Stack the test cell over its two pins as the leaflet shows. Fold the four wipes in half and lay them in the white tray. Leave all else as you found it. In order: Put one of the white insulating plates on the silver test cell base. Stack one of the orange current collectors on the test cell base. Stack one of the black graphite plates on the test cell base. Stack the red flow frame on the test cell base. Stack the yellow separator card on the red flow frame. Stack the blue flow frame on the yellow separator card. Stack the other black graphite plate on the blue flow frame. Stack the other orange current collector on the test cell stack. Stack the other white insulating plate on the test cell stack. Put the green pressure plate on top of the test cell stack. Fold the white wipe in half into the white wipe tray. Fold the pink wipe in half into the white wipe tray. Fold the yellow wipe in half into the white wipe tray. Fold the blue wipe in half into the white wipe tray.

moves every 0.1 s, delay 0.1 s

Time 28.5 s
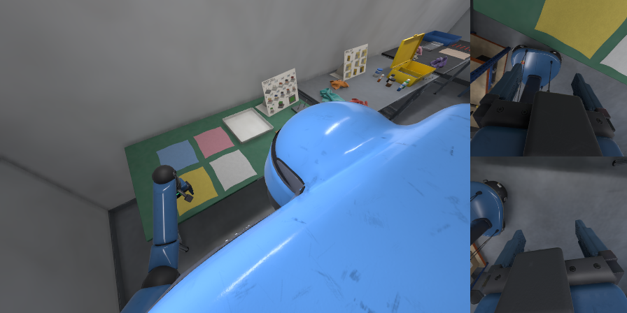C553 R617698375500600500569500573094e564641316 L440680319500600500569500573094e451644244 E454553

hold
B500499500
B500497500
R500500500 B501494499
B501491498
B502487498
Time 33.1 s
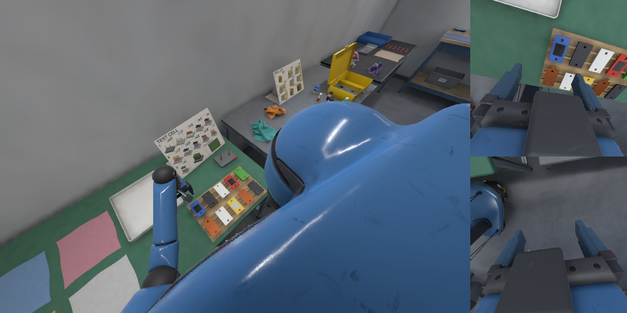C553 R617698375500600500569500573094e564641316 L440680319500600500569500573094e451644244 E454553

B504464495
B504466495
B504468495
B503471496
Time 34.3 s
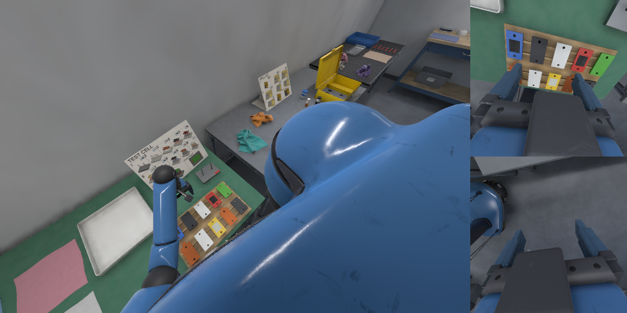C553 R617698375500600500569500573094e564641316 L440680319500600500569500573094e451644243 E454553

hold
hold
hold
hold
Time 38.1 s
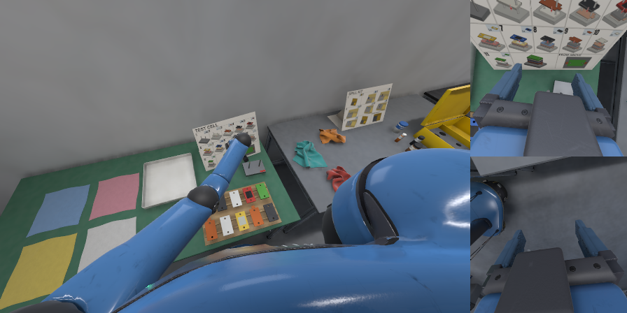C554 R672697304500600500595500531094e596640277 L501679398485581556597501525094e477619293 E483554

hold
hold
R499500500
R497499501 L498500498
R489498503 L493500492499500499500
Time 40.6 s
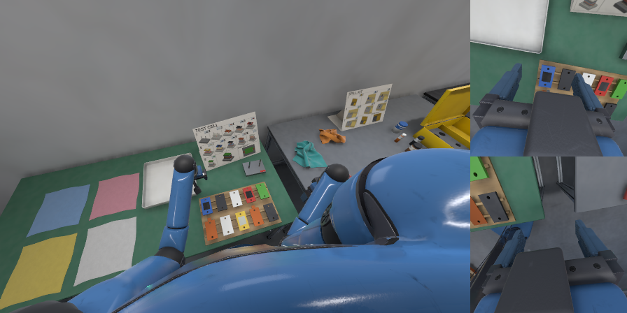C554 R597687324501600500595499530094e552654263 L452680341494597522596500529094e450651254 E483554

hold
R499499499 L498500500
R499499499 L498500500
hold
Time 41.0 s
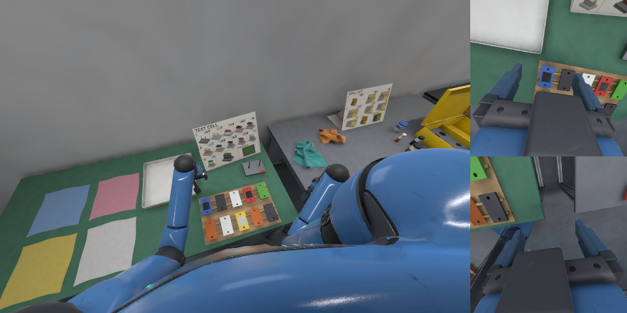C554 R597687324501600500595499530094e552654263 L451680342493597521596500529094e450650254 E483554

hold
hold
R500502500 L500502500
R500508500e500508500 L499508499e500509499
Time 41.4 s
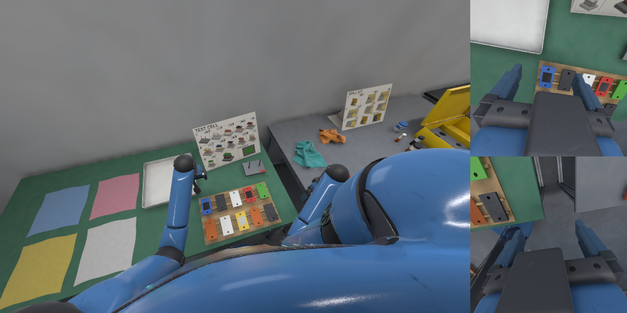C554 R597687324500600500595499530094e552654263 L451680342493597522596500529094e450650254 E483554

R500516500e500517500 L499516499e500517499
R500522500e499521499 L500523500e500521499
R500524500e499520498 L501525501e500521498
R500523500e499520498 L500523500e500521499
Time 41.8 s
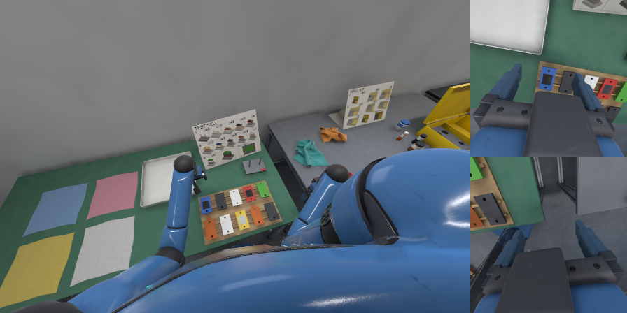C554 R597688324501600500595499530094e552654263 L451681342493597522596500529094e450651254 E483554

R500520500e499520499 L500520500e500520499
R500518500e500520500 L500518500e500520500
R500515500e500520501 L500515499e500520501
R500509500e501516501 L500508500e500516502
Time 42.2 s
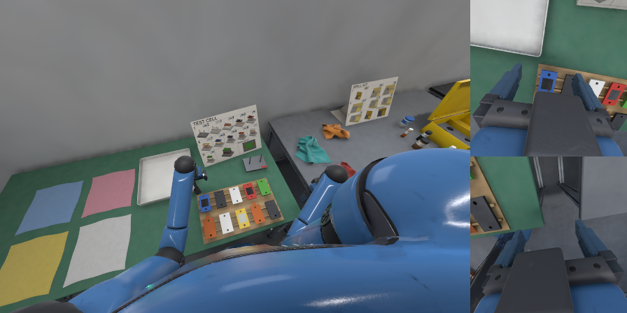C554 R597689324500600500595499530094e552654263 L451682342493597521596500529094e450651253 E483554

hold
L500500500
hold
hold
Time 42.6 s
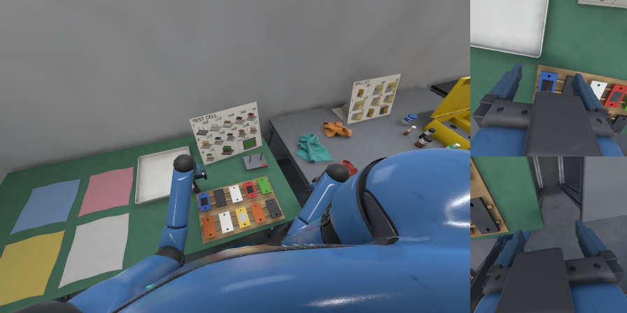C554 R597687324501600500595499530094e552654263 L451680342493597522596500529094e450650254 E483554

hold
R499500500
R496500500 L499500499
R489501501 L495501497
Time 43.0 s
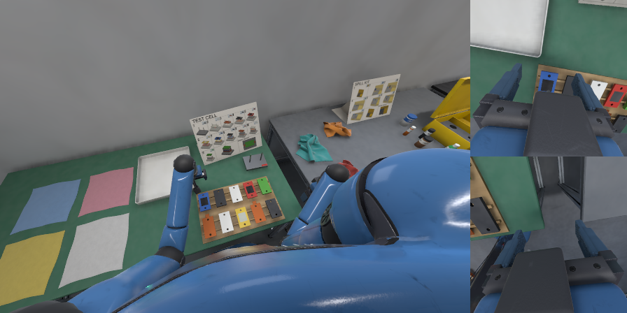C554 R597687324500600500595499530094e552654263 L451680342493597522596500529094e450650254 E483554

R480503503 L490502495499500499500
R468504505500501500500 L482503492498500499500
R459504506 L475503488498500499500
R454505507 L470505485497500499500
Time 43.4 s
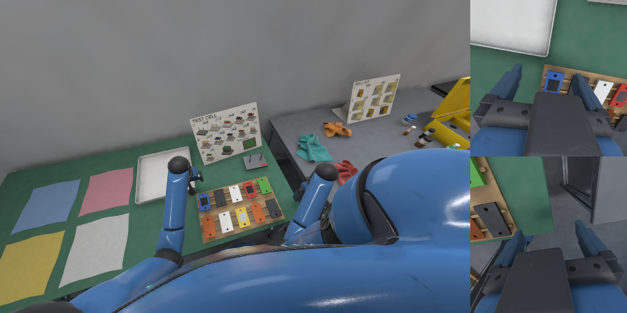C554 R586689326501600500596499529094e550654260 L445681339494598520596500529094e448651252 E483554

R452505508501501501500 L467506483496500500500
R452505508 L466506483497500500500
R453506508 L466505483497500499500
R453506508 L466505483496500499500
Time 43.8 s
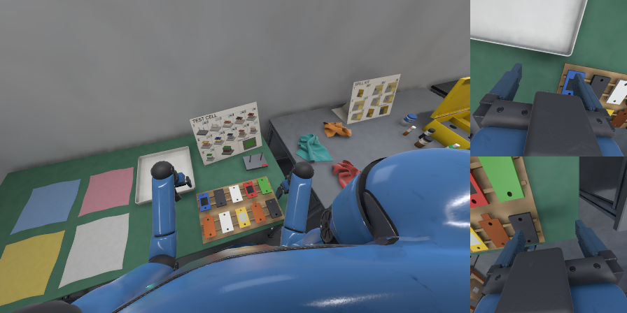C554 R565691329501600501596499529094e549654254 L431684331496599515596500529094e445652248 E483554

R452505507500500501494 L466506483496499499500
R451505507 L466506483496499500500
R451505508500501501491 L465506483496500500500
R452504508 L465505483497500499500
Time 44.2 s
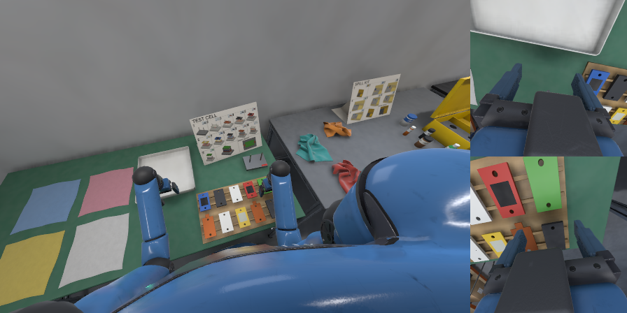C554 R544693332501600501596499528085e551654254 L416686323497600509595500530094e442652246 E483554

R452504508500500501496 L466505483497500499500
R452504508 L466506483496500500500
R452504508500500501497 L466505483496500500500
R453504508 L469505485497500500500
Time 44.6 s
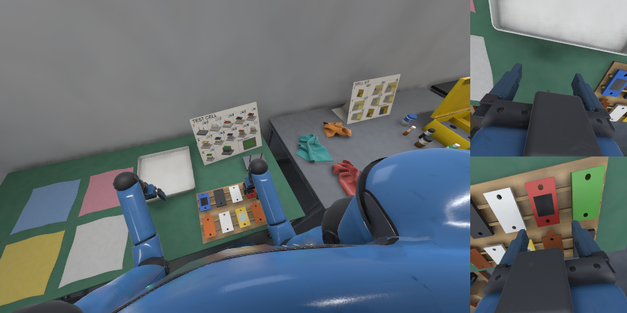C554 R523695335501600500596499528078e551654261 L401689316499600504596500530094e439652246 E483554

R456504508 L473504487497500500500
R465503506 L481503490
R474502504 L488501493499499500500
R486501503 L494501496
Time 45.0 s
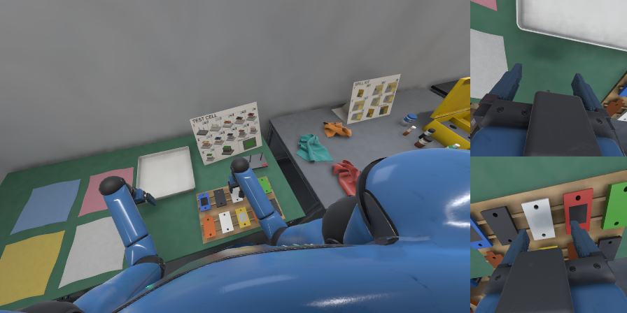C554 R506697337501600500596499528078e546654269 L391691310500600501595500530094e436651246 E483554

R495500501500500501497 L498500499499500500500
R499499500
hold
hold
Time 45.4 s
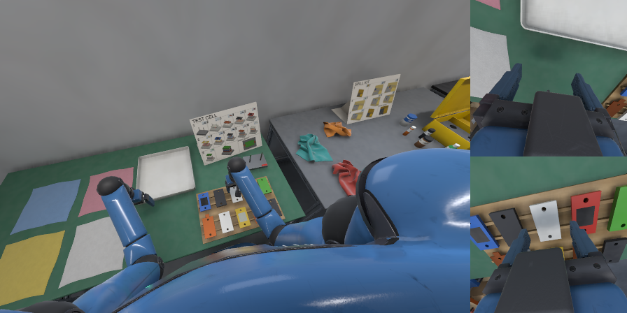C554 R503697338500600500596500528075e544654271 L389691310500600500595500530094e434651247 E483554

hold
hold
R500500500
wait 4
L501499499
hold
hold
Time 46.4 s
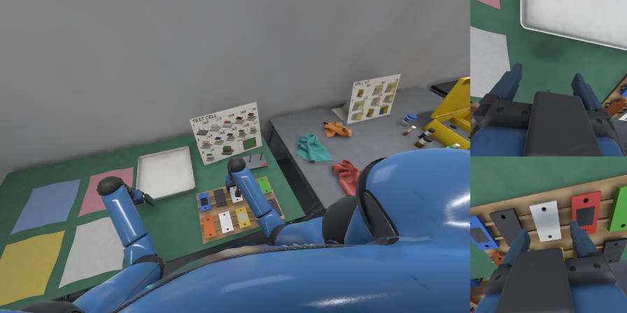C554 R503697338500600500596500528075e545654271 L390691310500600500595500530094e435651247 E483554

hold
R500501499
R500503499 L500500500
R499510497
R499516495
R499519495
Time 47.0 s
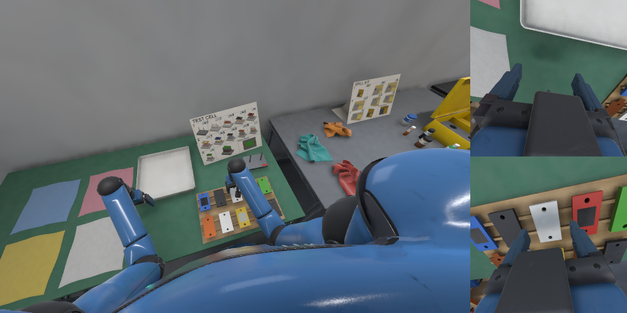C554 R503699337500600500596500528075e545654270 L390691310500600500595500530094e435651247 E483554

R499519496
R499518497
R500514499
R500508500
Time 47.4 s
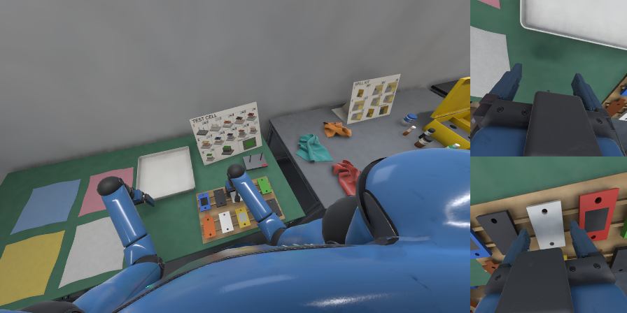C554 R503708336500600500596500528075e546654269 L390691310500600500595500530094e435651247 E483554

R500503500
R500501500
hold
hold
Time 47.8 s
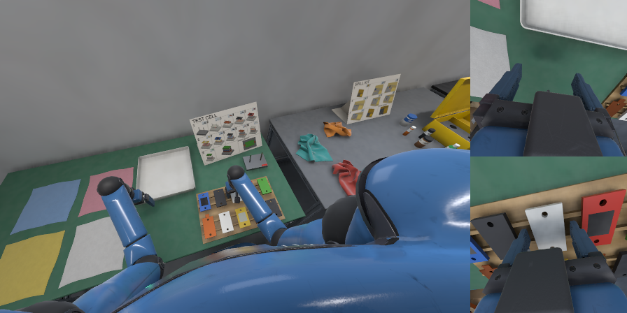C554 R503710336500600500596500528075e546654268 L390691310500600500595500530094e435651247 E483554

hold
R500499500500500500497
hold
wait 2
R500500500500500500497
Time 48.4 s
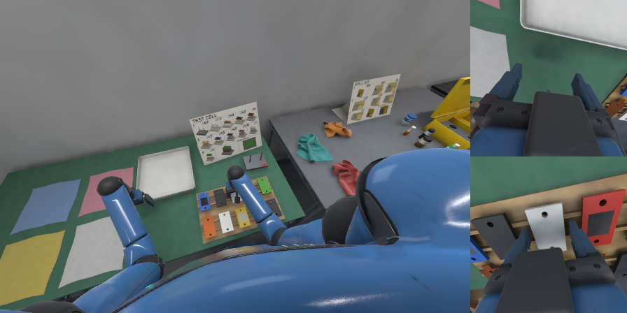C554 R503710336500600500596500528072e546654268 L390691310500600500595500530094e435651247 E483554

hold
R500500500500500500497
hold
R500500499500500500497
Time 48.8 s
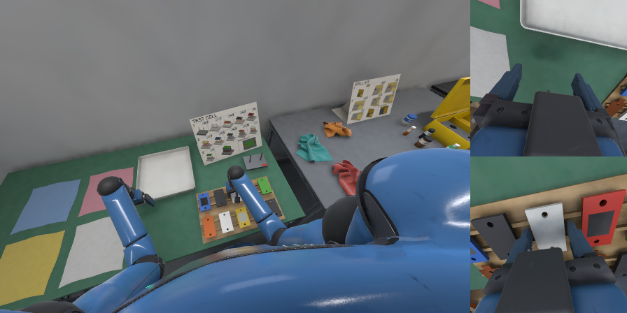C554 R503710336500600500596500528066e546654268 L390691310500600500595500530094e435651247 E483554

hold
R500499500500500500497
hold
R500500500500500500497
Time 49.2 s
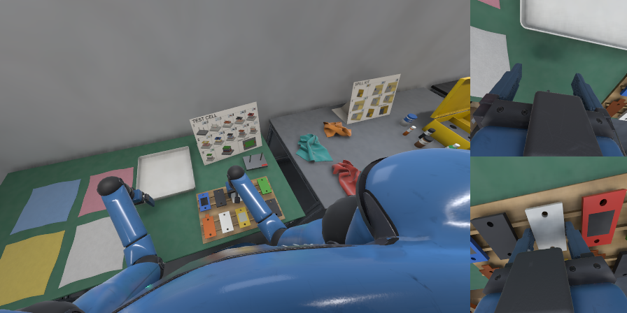C554 R502710336500600500596500528060e546654268 L390691310500600500595500530094e435651247 E483554

hold
R500500500500500500497
hold
R500500500500500500497
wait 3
R500498500
R500496500
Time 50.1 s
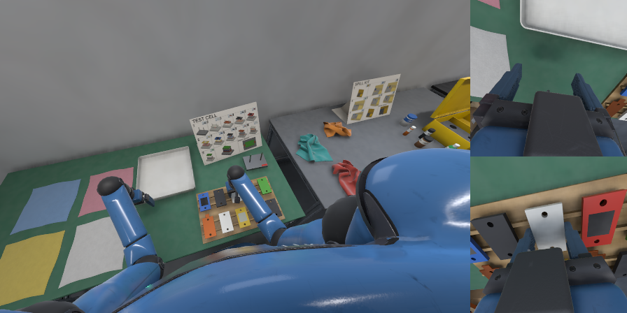C554 R502710336500600500596500528056e546654269 L390691310500600500595500530094e435651247 E483554

R500489500
R501481500500499500500
R503476501500497500500
R504476504500495500500
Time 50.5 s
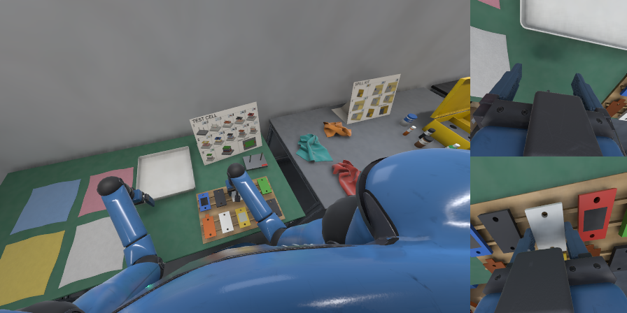C554 R503704336500600500596500529056e546654269 L390691310500600500595500530094e435651246 E483554

R508481508500491500500
R512487511500487500500
R514490513500484500500
R515491513500483500500
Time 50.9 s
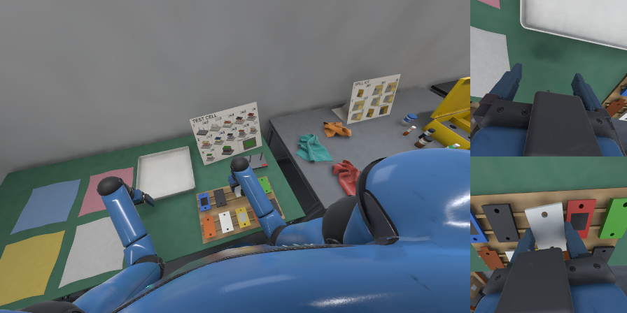C554 R507697340500600500590500544056e545654271 L390691310500600500595500530094e435651247 E483554

R515492513500483499500
R516493513500483499500
R516492514500482500500
R515492514500482500500
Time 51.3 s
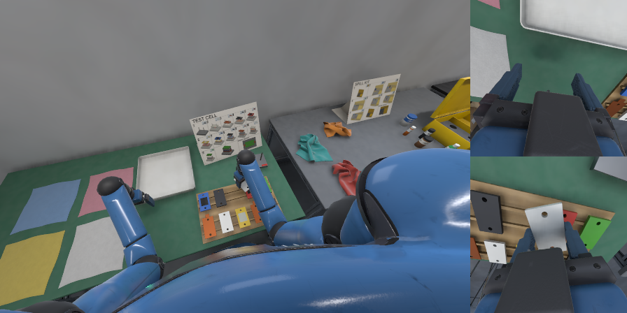C554 R514693346500600500575500566056e545653274 L390691310500600500595500530094e435651247 E483554

R515493514500483500500
R515493514501483500500
R515493515501483499500
R515493516500483499500
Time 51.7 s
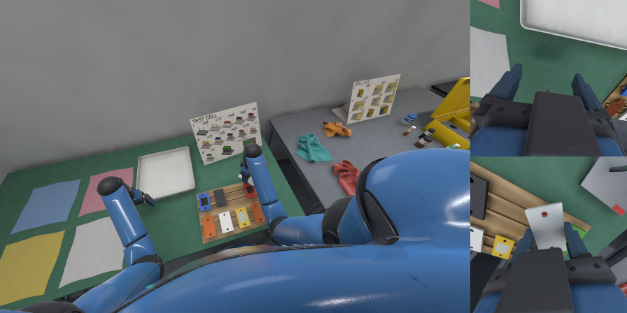C554 R520690352499600500555500584056e545653278 L390691310500600500595500530094e435651246 E483554

R515494517500483500500
R515494516500483500500
R515494516500482500500
R515494516500483500500
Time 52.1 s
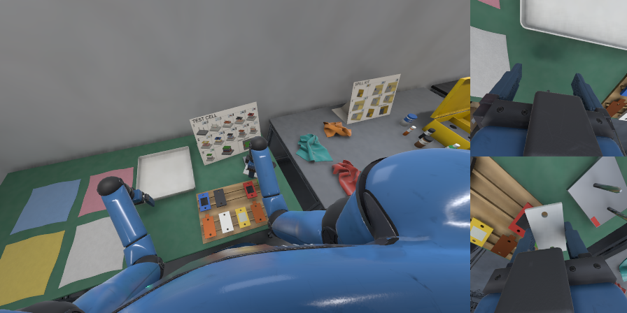C554 R527688359499600500531500595056e545651284 L390691310500600500595500530094e435651246 E483554

R515494516501483500500
R515494515501483499500
R515493516500483499500
R515494516500483500500
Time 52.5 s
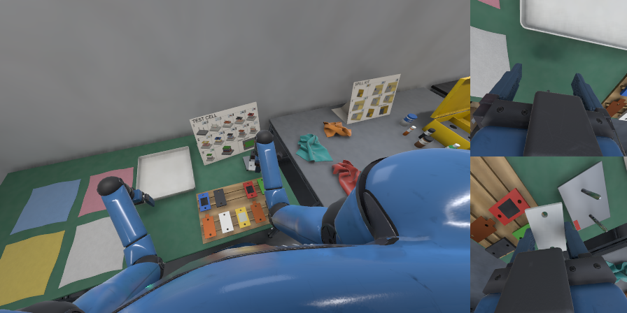C554 R533685367500600500505500600056e546650290 L390691310500600500595500530094e435651247 E483554

R513495514500485500500
R510496511500488500500
R506497506501493500500
R503498502
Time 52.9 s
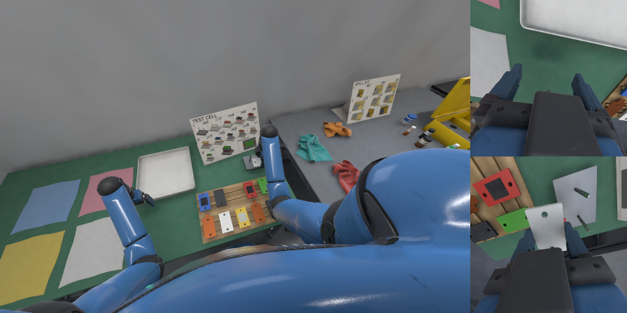C554 R538684372499600500484500599056e547647296 L390691309500600500595500530094e435651246 E483554

hold
R500499500
hold
hold
R500500502500499500500
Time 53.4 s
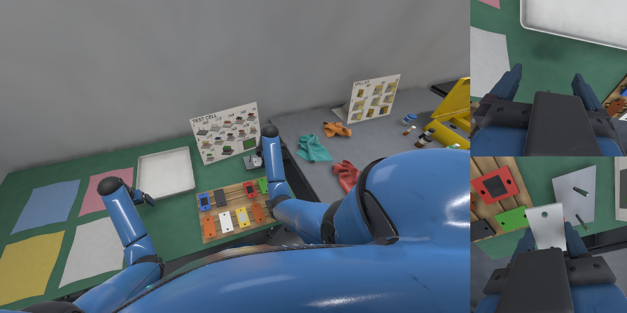C554 R539683373499600500483500599056e547647296 L390691310500600500595500530094e435651247 E483554

R499500505
R496500513500498500500
R493500522500497500500
R492501528500497499500
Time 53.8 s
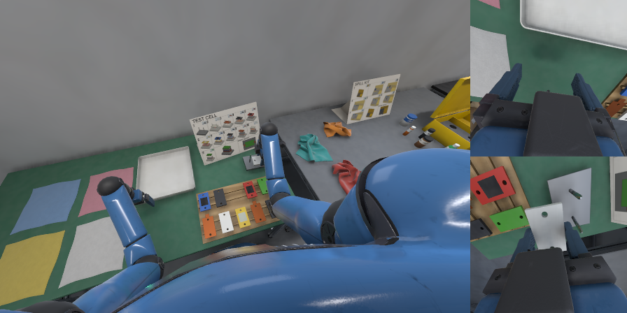C554 R537684377499600500481500598056e546646299 L390691310500600500595500530094e435651247 E483554

R492502529500497499500
R492503526500497500500
R494503521500497500500
R497505512
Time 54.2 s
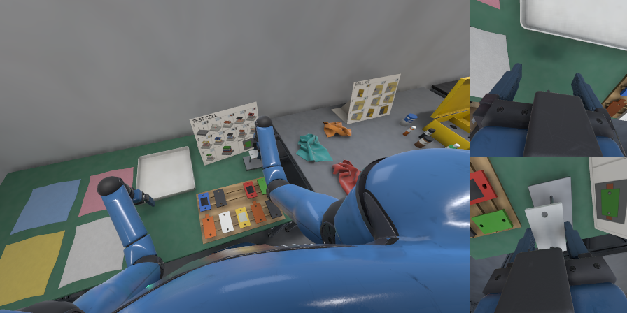C554 R534685389500600499476501597056e544640310 L390691309500600500595500530094e435651246 E483554

R499506505
R500505501
R500502500
hold
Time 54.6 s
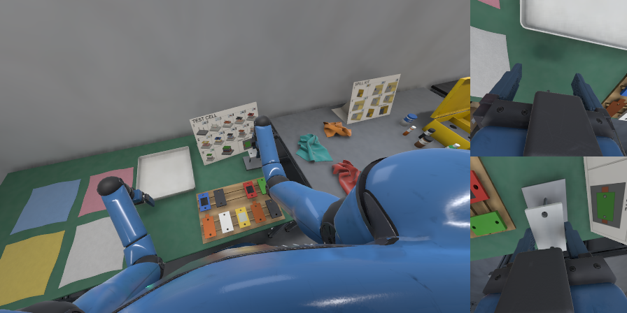C554 R533688391501600500475501597056e544638313 L390691310500600500595500530094e435651247 E483554

hold
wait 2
R500501499
R500503499
R500505500
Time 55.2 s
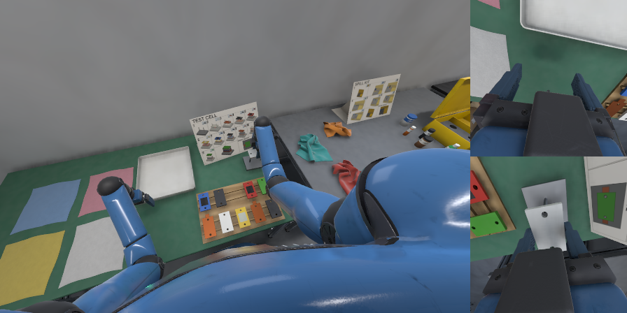C554 R533688391500600500475500597056e544638313 L390691310500600500595500530094e435651247 E483554

R500507500
R500509500
R500513499
R500516500
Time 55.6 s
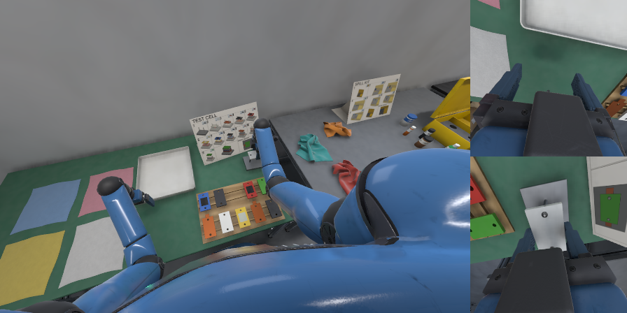C554 R533692391500600500475501597056e544638312 L390691310500600500595500530094e435651246 E483554

R500518499
R500517500
R500517500
R500517500
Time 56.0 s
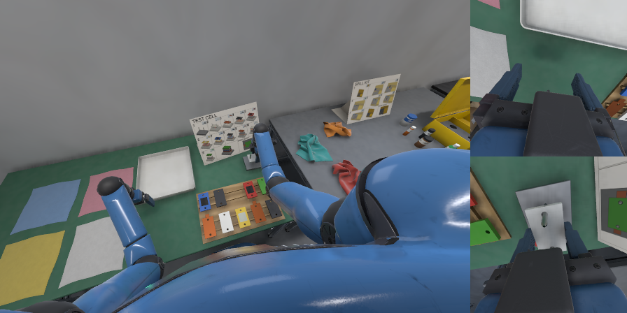C554 R533700391500600499475501597056e544639312 L390691310500600500595500530094e435651246 E483554

R500516499
R500514500
R500510500
R500506500
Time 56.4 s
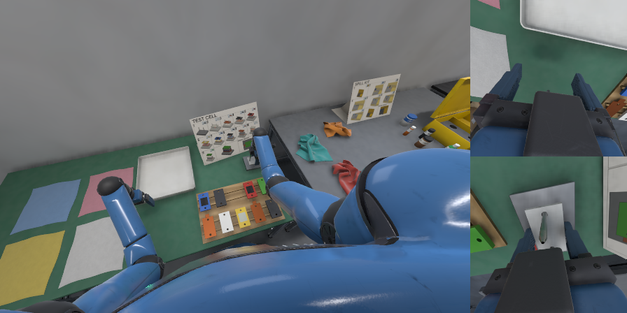C554 R533707391500600499475501597056e544638313 L390691310500600500595500530094e435651246 E483554

R500503500
R500501500
hold
hold
hold
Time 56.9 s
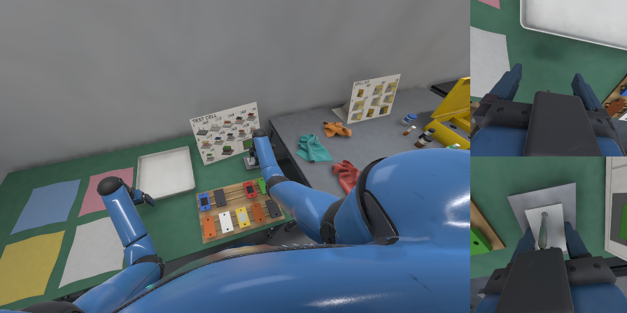C554 R533709391500600500475500597056e544638313 L390691310500600500595500530094e435651246 E483554

R500500500500500500520
hold
hold
hold
hold
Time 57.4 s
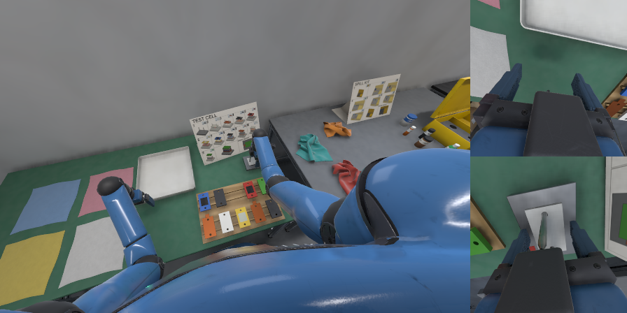C554 R533709391500600500475500597076e544638313 L390691310500600500595500530094e435651247 E483554

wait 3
R500497499
R500494499
R500486500
R500476500
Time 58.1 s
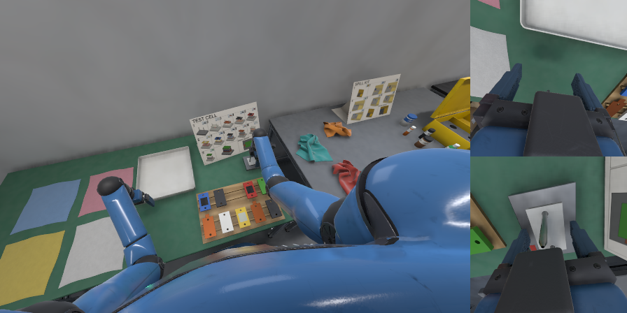C554 R533707391500600500475500597076e544638313 L390691310500600500595500530094e435651246 E483554

R500469500
R500466499
R500467497500501500500
R500471494500503500500
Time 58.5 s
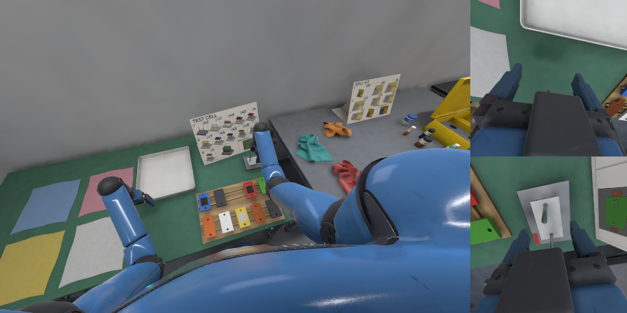C554 R533695391500600500475500597076e544639312 L390691310500600500595500530094e435651247 E483554

R500480486499508500500
R500490477499513500500
R499497471499515500500
R499499468500517500500
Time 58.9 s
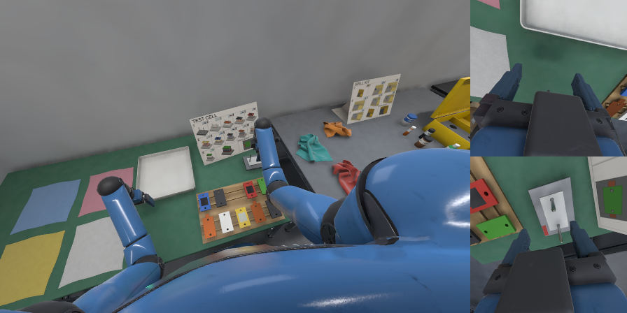C554 R533686385500600500487500599076e544642307 L390691310500600500595500530094e435651246 E483554

R499500467500518500500
R499501467500517500500
R499503468499517501500
R499505468499517501500
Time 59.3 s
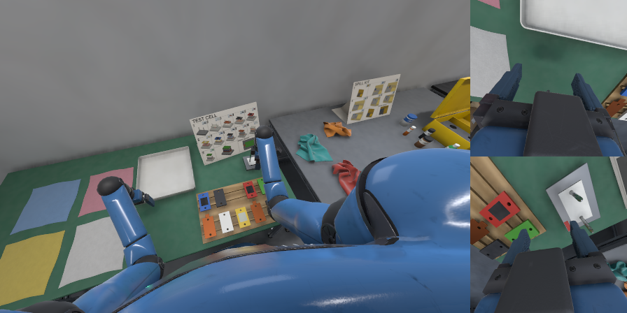C554 R533686371500600500513500599076e545648295 L390691310500600500595500530094e435651247 E483554

R499506468499517500500
R499507468500518500500
R499507468500518500500
R499508467499517500500
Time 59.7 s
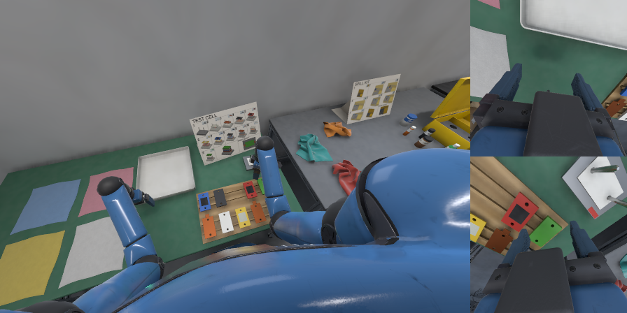C554 R533688357500600500539500592076e547652281 L390691310500600500595500530094e435651246 E483554

R500508467499517500500
R500508468500517500500
R499507468500517500500
R499507468500517500500
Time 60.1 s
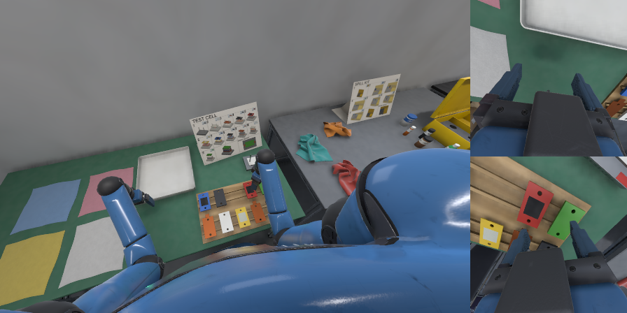C554 R533692342500600500562500578076e549654267 L390691310500600500595500530094e435651247 E483554

R499508468500517500500
R499508468499518500500
R499507468499518501500
R499508468500517501500
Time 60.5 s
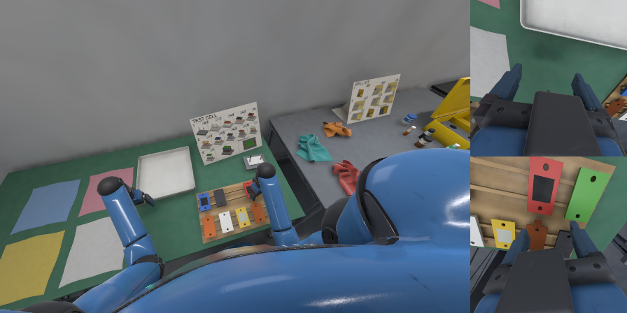C554 R532695328500600500581500559076e553654253 L390691310500600500595500530094e435651247 E483554

R499508468500517500500
R499508470500516500500
R500511477500512500500
R500515484499508500500
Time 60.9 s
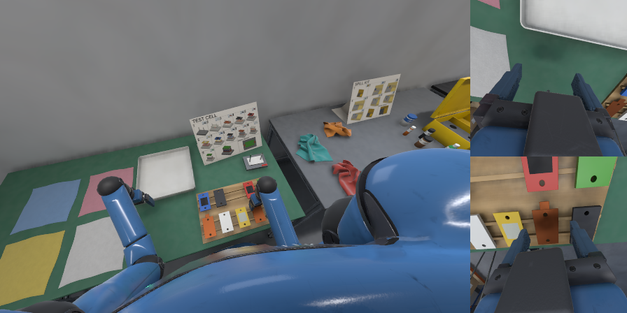C554 R532698315500600500593500536076e558651240 L390691310500600500595500530094e435651247 E483554

R500517492499504500500
R500518498
R500518500
R500515500
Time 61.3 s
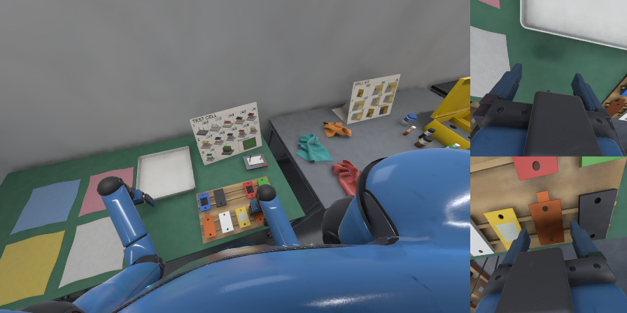C554 R532706310500600499596500529076e560650236 L390691310500600500595500530094e435651247 E483554

R500509500
R500504500
R500501500
hold
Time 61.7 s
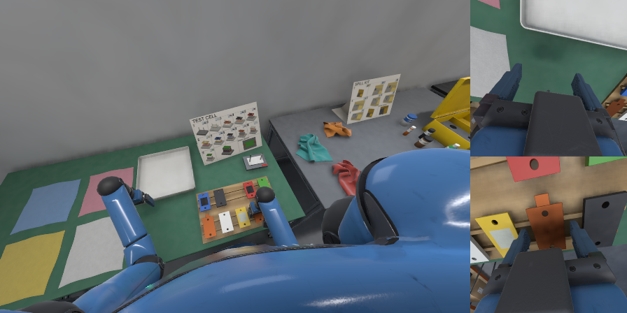C554 R532710310500600499596500529076e560650236 L390691310500600500595500530094e435651247 E483554

hold
R500500500500500500497
hold
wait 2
R500499500500500500497
